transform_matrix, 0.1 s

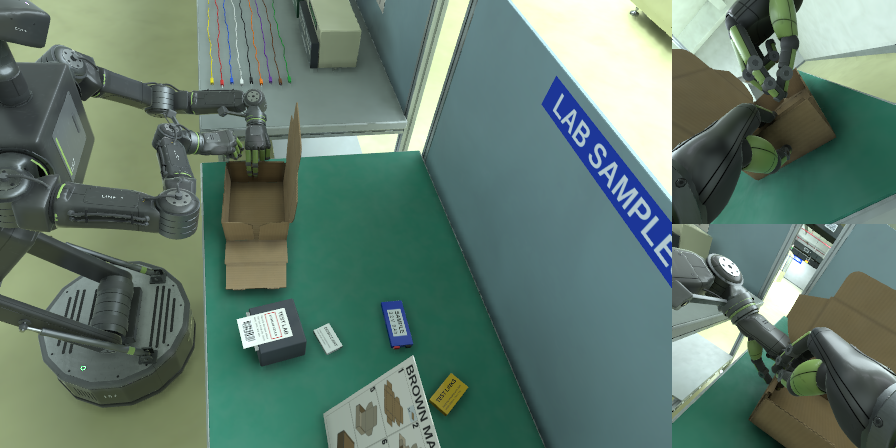R 461 147 109, 37 23 -90, 89 19 42, 0, tips 16 47 122, 25 51 125, 5 46 123, -10 41 57, -22 41 52. L 512 152 34, 0 -50 -87, 0 87 -50, 5, tips 15 -48 121, 23 -69 124, 6 -67 125, -10 -43 54, -22 -41 51. Base. Camera 531 -946 1117, 15 62 -77, 99 -12 10
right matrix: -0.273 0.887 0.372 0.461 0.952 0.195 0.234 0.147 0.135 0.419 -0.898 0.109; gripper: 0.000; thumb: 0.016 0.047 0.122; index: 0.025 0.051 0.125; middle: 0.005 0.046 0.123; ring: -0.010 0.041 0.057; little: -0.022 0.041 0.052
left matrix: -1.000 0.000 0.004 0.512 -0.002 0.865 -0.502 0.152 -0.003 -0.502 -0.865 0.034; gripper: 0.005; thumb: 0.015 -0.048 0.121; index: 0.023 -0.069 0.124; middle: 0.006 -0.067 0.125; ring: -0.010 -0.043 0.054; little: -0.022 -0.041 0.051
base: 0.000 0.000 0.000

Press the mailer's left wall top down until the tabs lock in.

right matrix: -0.273 0.888 0.371 0.462 0.952 0.195 0.234 0.146 0.136 0.417 -0.899 0.108; thumb: 0.018 0.066 0.113; index: 0.021 0.040 0.120; middle: 0.005 0.039 0.118; ring: -0.010 0.044 0.056; little: -0.022 0.042 0.051
left matrix: -1.000 0.007 -0.004 0.509 0.008 0.870 -0.493 0.150 0.000 -0.493 -0.870 0.020; gripper: 0.000; thumb: 0.017 -0.063 0.114; index: 0.022 -0.057 0.122; middle: 0.006 -0.055 0.120; ring: -0.010 -0.043 0.056; little: -0.021 -0.041 0.052
